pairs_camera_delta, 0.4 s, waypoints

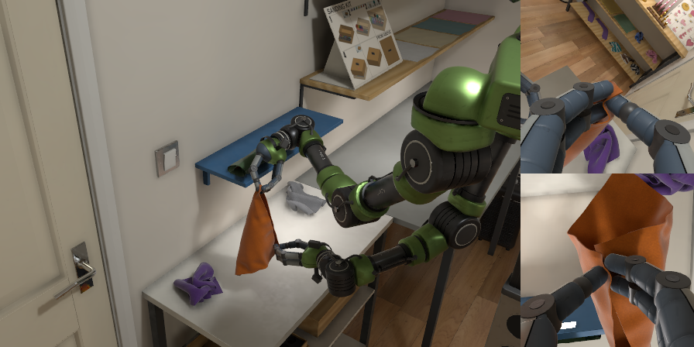R 58 218 1493, -83 -9 55, -53 42 -74, 0, tips 0 -8 145, 12 7 147, -12 9 146. L 4 36 1413, -25 85 -46, -89 -39 -25, 0, tips 0 7 146, 12 -3 147, -12 -5 148. Camera 1093, 1 -87 -50

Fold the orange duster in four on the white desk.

R: position x=+0 y=+0 z=+0 thumb thumb_x=+0 thumb_y=+6 thumb_z=+0 index index_x=+0 index_y=-7 index_z=-1 middle middle_x=+0 middle_y=-7 middle_z=+0 | L: position x=+0 y=+0 z=+0 thumb thumb_x=+0 thumb_y=-14 thumb_z=-7 index index_x=+0 index_y=+10 index_z=-5 middle middle_x=+0 middle_y=+11 middle_z=-5
